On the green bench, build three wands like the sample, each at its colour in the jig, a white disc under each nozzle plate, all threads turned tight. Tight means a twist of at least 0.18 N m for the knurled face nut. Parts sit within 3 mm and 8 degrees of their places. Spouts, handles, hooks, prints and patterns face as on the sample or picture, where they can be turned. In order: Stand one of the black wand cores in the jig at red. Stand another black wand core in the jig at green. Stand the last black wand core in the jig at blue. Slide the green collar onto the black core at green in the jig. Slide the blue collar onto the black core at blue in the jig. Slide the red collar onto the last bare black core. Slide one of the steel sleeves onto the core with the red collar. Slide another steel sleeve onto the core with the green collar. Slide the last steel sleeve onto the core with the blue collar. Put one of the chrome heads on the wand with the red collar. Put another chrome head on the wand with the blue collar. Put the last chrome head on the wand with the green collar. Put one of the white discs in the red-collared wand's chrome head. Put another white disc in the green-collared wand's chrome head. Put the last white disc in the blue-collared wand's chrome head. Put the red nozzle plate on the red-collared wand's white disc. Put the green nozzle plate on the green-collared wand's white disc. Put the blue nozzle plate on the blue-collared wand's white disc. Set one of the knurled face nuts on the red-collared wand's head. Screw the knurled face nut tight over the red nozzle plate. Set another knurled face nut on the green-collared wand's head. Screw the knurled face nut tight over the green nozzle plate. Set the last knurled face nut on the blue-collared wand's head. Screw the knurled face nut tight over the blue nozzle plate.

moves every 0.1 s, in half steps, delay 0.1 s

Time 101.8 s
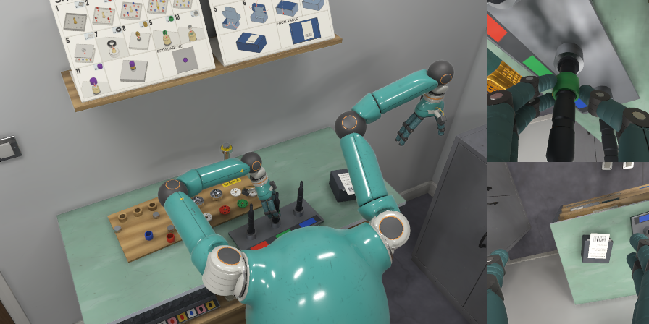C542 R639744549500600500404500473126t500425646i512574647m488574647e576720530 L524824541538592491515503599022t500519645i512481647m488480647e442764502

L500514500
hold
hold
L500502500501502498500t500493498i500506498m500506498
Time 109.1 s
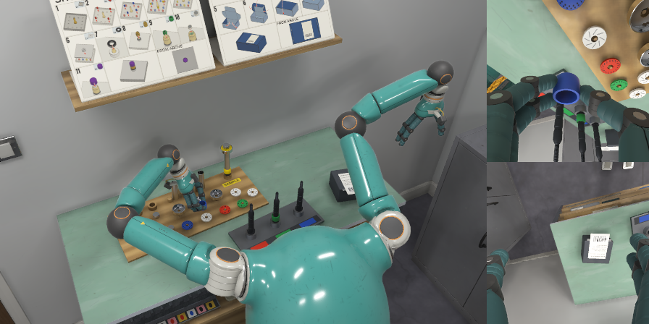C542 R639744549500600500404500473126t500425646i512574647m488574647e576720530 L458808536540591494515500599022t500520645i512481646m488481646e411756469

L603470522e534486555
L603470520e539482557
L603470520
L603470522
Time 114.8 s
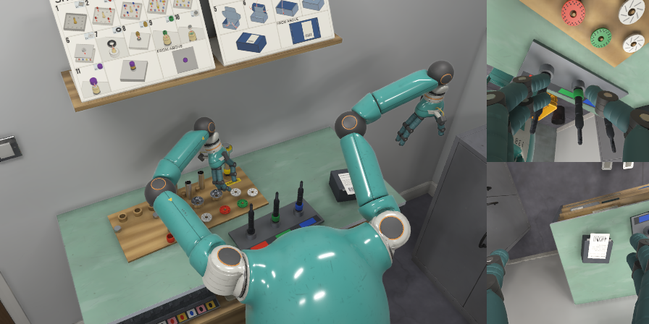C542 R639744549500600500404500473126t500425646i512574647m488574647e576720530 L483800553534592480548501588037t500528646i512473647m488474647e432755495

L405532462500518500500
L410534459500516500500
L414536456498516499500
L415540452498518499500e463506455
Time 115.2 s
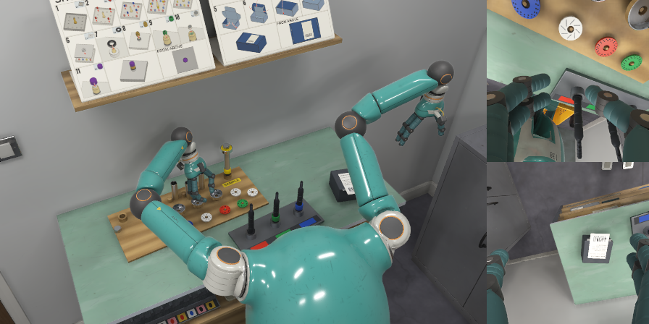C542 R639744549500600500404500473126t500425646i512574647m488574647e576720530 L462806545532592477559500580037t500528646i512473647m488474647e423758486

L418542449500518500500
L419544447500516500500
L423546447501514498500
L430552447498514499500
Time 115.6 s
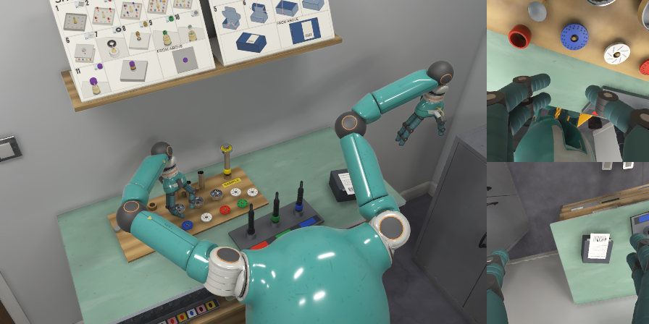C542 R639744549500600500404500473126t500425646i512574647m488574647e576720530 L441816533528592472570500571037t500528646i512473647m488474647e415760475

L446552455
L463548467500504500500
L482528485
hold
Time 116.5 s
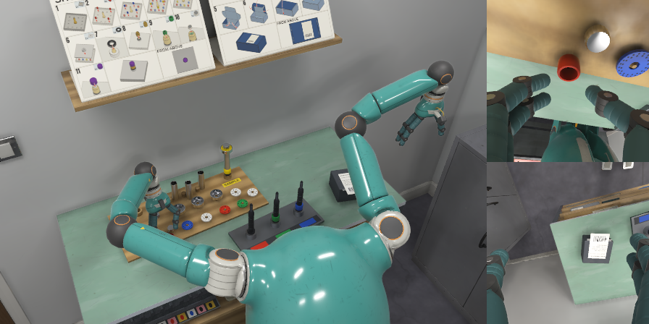C542 R639744549500600500404500473126t500425646i512574647m488574647e576720530 L428828523527591470575500566037t500528646i512473647m488474647e410764467

L502540501
L500536500
L500522500
hold
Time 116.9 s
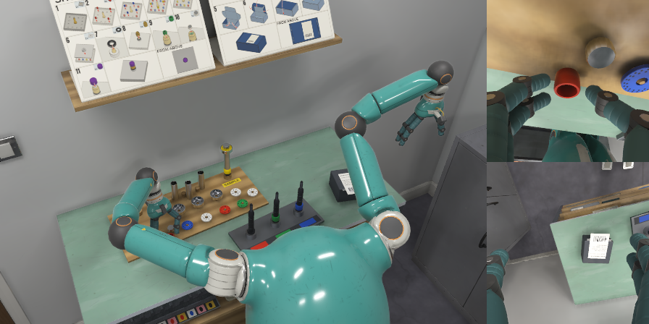C542 R639744549500600500404500473126t500425646i512574647m488574647e576720530 L429836523527591469575500566037t500528646i512473647m488474647e410767468

L500500500
hold
Lt500495500i500505500m500504500
Li500506500m500505500
Lt500495500m500505500
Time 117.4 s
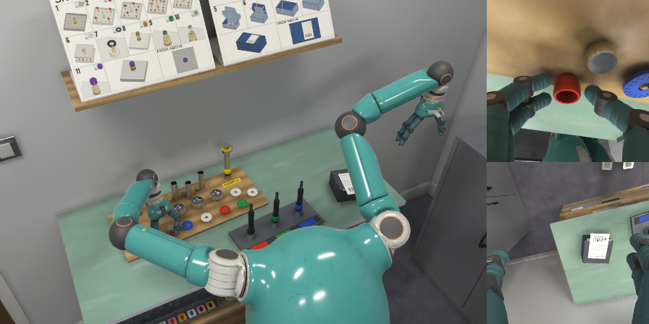C542 R639744549500600500404500473126t500425646i512574647m488574647e576720530 L429837523527591470575500566036t500527646i512474647m488474647e410768468

Lt500495500i500506500m500505500
Lt500495500i500506500m500505500
Lt500495500i500506500m500505500
Lt500498499i500502499m500501499
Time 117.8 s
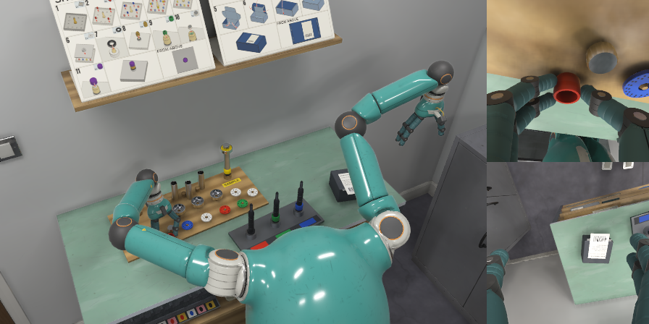C542 R639744549500600500404500473126t500425646i512574647m488574647e576720530 L429837523527591470575500566024t500521646i512481647m488480647e410768468

Lt500494497i500504498m500504498
Lt500490496i500507497m500506497
Lt500489496i500508497m500507498
L500498500t500490497m500507498
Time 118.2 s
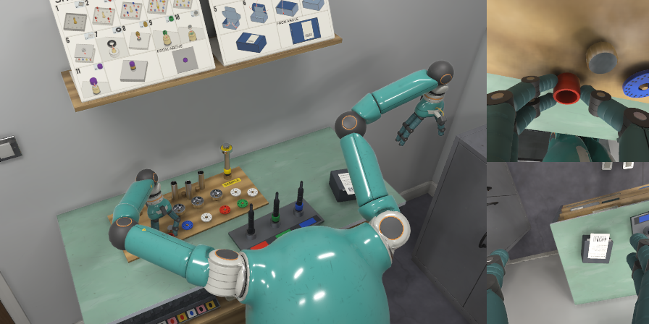C542 R639744549500600500404500473126t500425646i512574647m488574647e576720530 L429837523527591470575500566022t500520645i512481647m488481646e410768468

L502484501
L508466501
L531448503
L554440503
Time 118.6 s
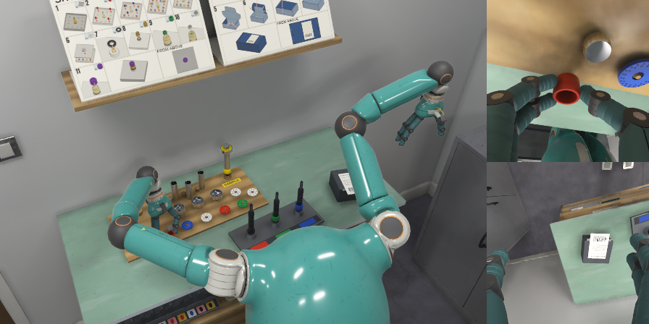C542 R639744549500600500404500473126t500425646i512574647m488574647e576720530 L430832523527591470575500566021t500520645i512482647m488481646e410766467

L573436505
L581436506
L585436505e512472521
L587438506e516472527
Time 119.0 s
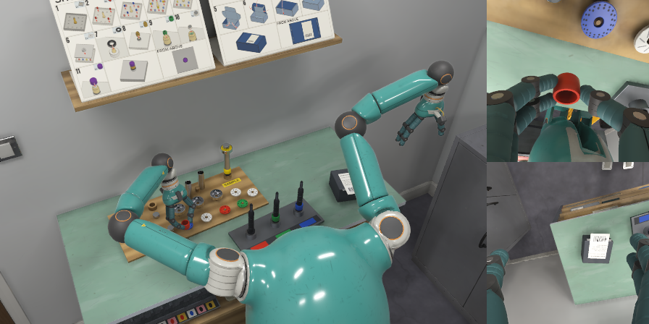C542 R639744549500600500404500473126t500425646i512574647m488574647e576720530 L446818524527592470575500566021t500520645i512482647m488481646e411761469

L589442507e519478530
L590442505
L590446505
L591448507
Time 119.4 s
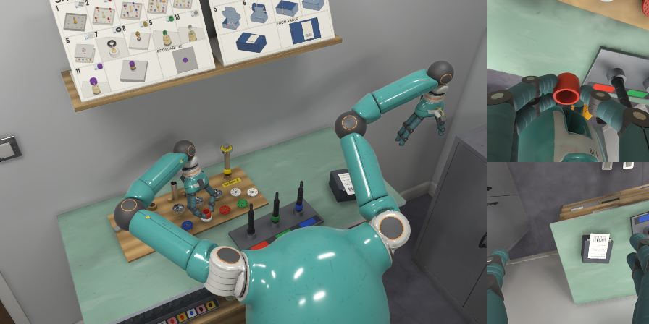C542 R639744549500600500404500473126t500425646i512574647m488574647e576720530 L463806525527592470575500566021t500520645i512482647m488481646e415756475

L593448506
L596450505
L596454505
L595462507e551476548
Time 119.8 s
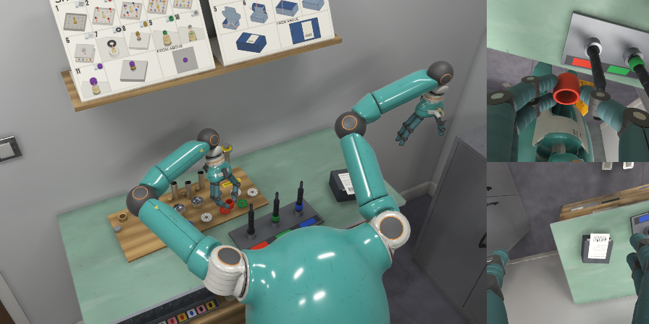C542 R639744549500600500404500473126t500425646i512574647m488574647e576720530 L486794526527592470575500566021t500520645i512482647m488481646e423752485

L581484506
L558504504
L529508502
L510502502
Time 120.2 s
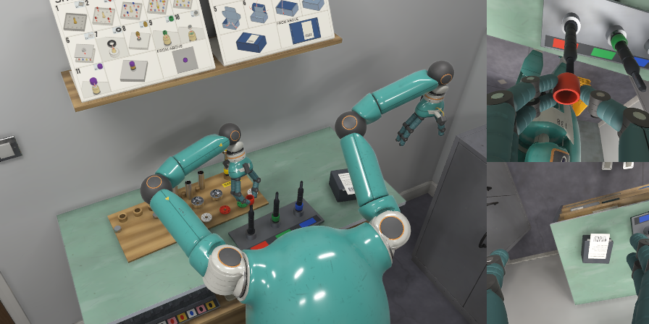C542 R639744549500600500404500473126t500425646i512574647m488574647e576720530 L500791527527591469575500566021t500520645i512482647m488481646e432749493

hold
hold
L500516500502500507500
L501532498504500512500
L503544499504500508500
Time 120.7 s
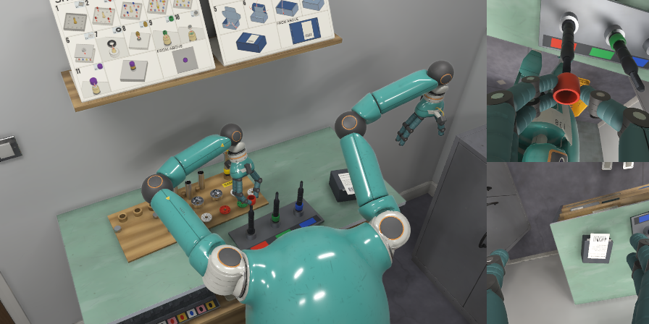C542 R639744549500600500404500473126t500425646i512574647m488574647e576720530 L502792527527592470575500566021t500520645i512482647m488481646e433750494

L500554500
L498564499
L500568500
L500576500
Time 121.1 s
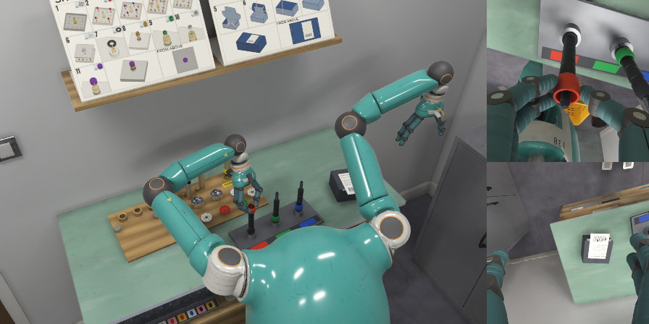C542 R639744549500600500404500473126t500425646i512574647m488574647e576720530 L502804527522593472575502566021t500520645i512482647m488481646e432755495

L500582500
L500578500
L500566500
L500548500
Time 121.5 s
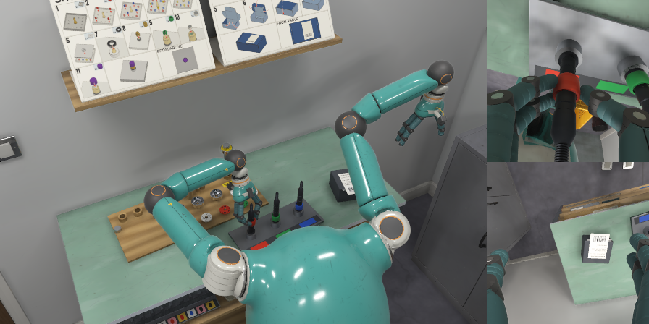C542 R639744549500600500404500473126t500425646i512574647m488574647e576720530 L502821527522593471575503566021t500520645i512482647m488481646e432764495

L500532500
L500516500
hold
hold
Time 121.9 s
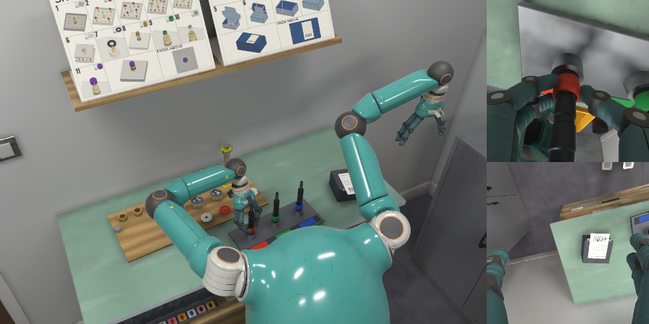C542 R639744549500600500404500473126t500425646i512574647m488574647e576720530 L502829527522593472575502566021t500520645i512482647m488481646e432768495

L500502500500502500500t500493498i500506498m500505499
Lt500498499i500502499m500502499
L500500500502502501500t500501500i500499500m500499500
L497494501t500502500i500498500m500498500e500488500
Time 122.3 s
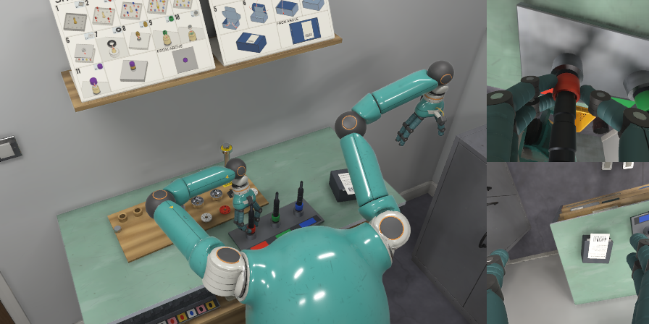C542 R639744549500600500404500473126t500425646i512574647m488574647e576720530 L502829527522593472576502565023t500520645i512481647m488480646e433768495

L488480509500498500500t500503500i500497500m500497500
L475464521499494502500t500504500i500496500m500496500
L452462540502488505500t500506500i500494500m500494500
L431464556508484507500m500496500
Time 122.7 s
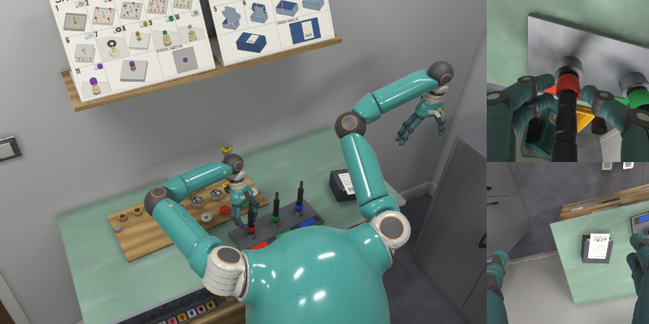C542 R639744549500600500404500473126t500425646i512574647m488574647e576720530 L499825529522594472575503567029t500523645i512478647m488477646e432764495

L423472560511480510500
L421476561511478510500
L420480563511478510500
L420482563510478512500
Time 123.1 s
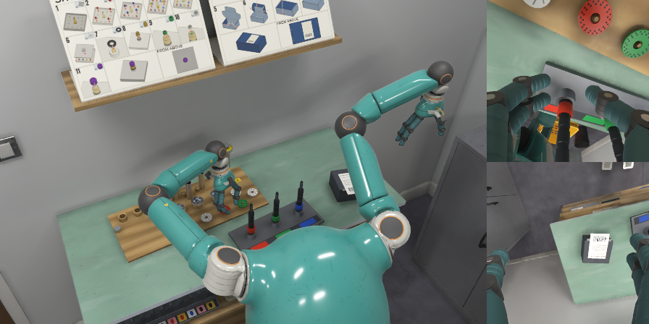C542 R639744549500600500404500473126t500425646i512574647m488574647e576720530 L481818544519597483562502578037t500528645i512473647m488474646e429759492

L422484563510480514500
L424484564510480514500
L421486565510478514500
L419488565510478514500
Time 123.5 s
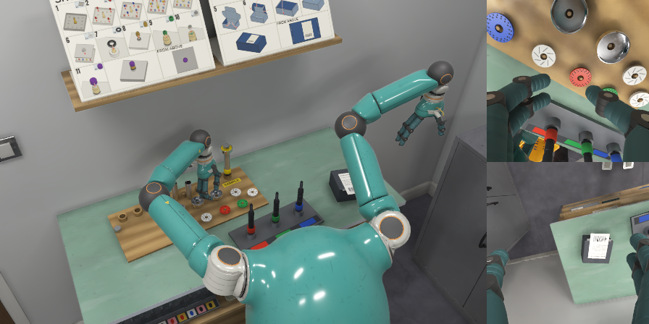C542 R639744549500600500404500473126t500425646i512574647m488574647e576720530 L466814556512599491551501586038t500528645i512473647m488474646e430757493

L422492563508478513500
L425496562508480513500
L434502555507484511500
L451508542504490508500
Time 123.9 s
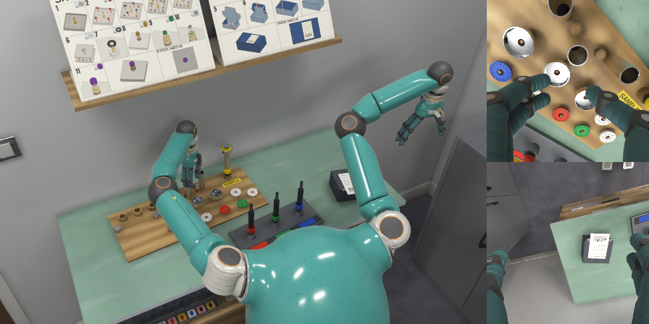C542 R639744549500600500404500473126t500425646i512574647m488574647e576720530 L447813572503600499534500594038t500528645i512473647m488474646e436756497

L473508522
hold
hold
hold
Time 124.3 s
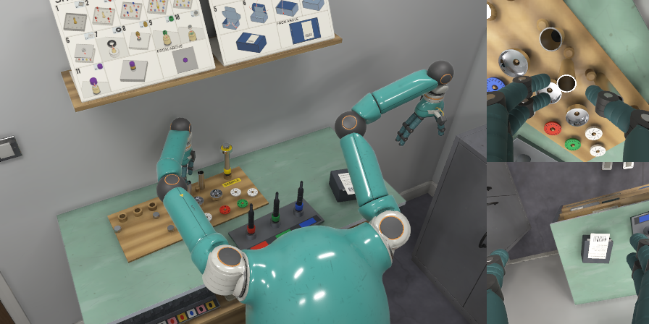C542 R639744549500600500404500473126t500425646i512574647m488574647e576720530 L442814576501600500532500595038t500528645i512473647m488474646e442757501

L501520503t500497500i500503500m500503500
L501538503m500502500
L500546500m500502500
L500538500t500497499i500503499m500502499
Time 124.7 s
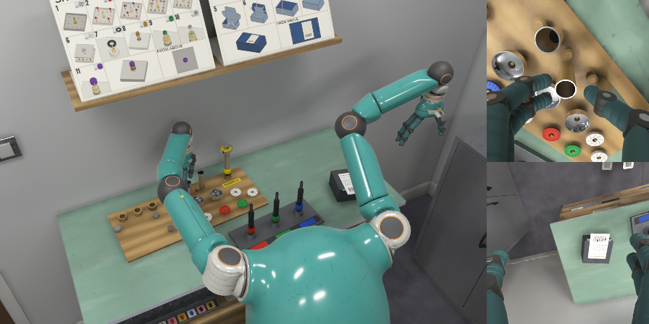C542 R639744549500600500404500473126t500425646i512574647m488574647e576720530 L442819576500600500532500595033t500526645i512476647m488475646e442759502

L501524498t500500501i500501500m500499500
Lt500500501m500501500
Lm500500501
hold
Lt500495499i500504500m500503500
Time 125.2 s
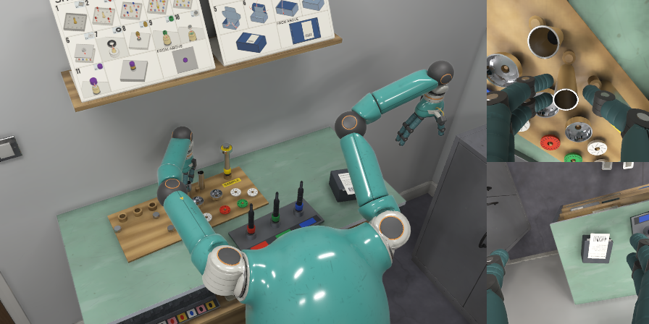C542 R639744549500600500404500473126t500425646i512574647m488574647e576720530 L442823576500600500532500595032t500525646i512477647m488476647e441762501

Lt500493499i500505500m500505500
Li500505500m500505500
Lt500495500i500505500m500505500
Lt500496500i500505500m500505500
Lt500501500i500505500m500505500
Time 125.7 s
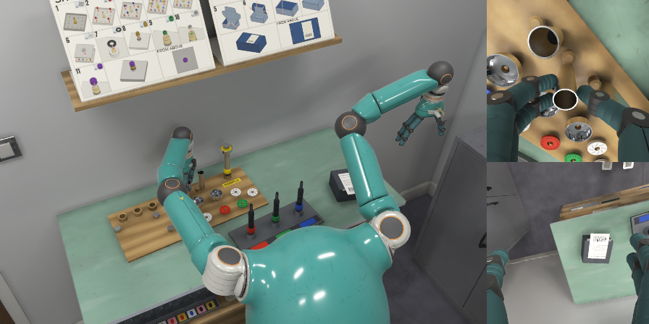C542 R639744549500600500404500473126t500425646i512574647m488574647e576720530 L442823576500600500532500595020t500518645i512482647m488481647e441762501

Lt500498499i500502499m500502499
Lt500493497i500504498m500504498
Lt500487495i500506497m500506497
Lm500507498
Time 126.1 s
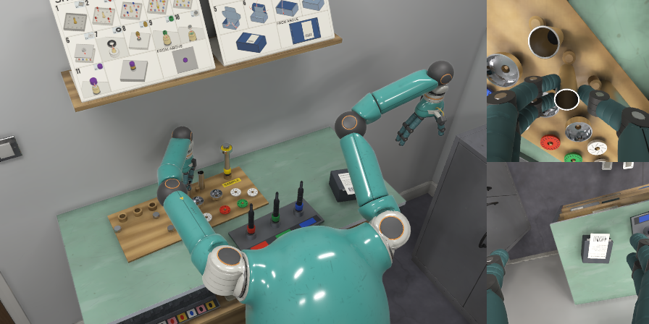C542 R639744549500600500404500473126t500425646i512574647m488574647e576720530 L442823576500600500532500595018t500518645i512484647m488483647e441762501

L500496500m500508497
L500478500i500507498
L502460501t500491497
L508448495
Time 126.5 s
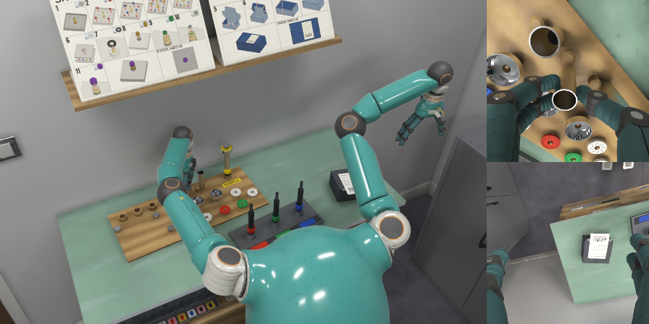C542 R639744549500600500404500473126t500425646i512574647m488574647e576720530 L442821576500600500532500595016t500516645i512484646m488482646e441761501

L518446485
L538444471
L555444454
L564446446
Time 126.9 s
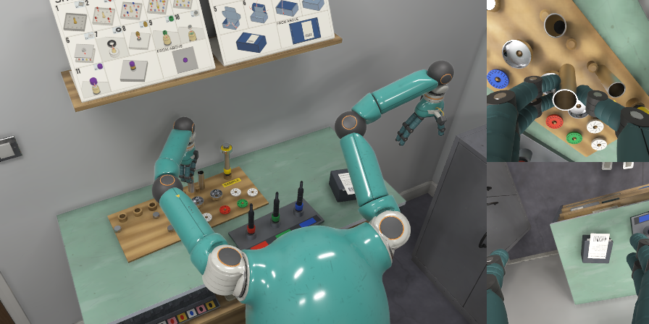C542 R639744549500600500404500473126t500425646i512574647m488574647e576720530 L446810573500600500532500595016t500517645i512484646m488483646e437754499

L569450444e474462472
L572452443
L572452443
L572454443
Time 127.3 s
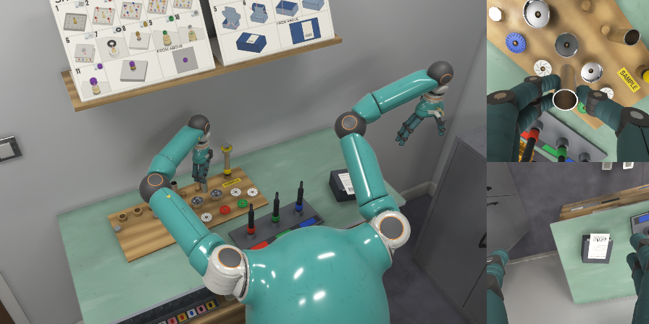C542 R639744549500600500404500473126t500425646i512574647m488574647e576720530 L461799561500600501532500595016t500517645i512484646m488483646e431747492

L571456445
L572456443
L572456443
L572460443
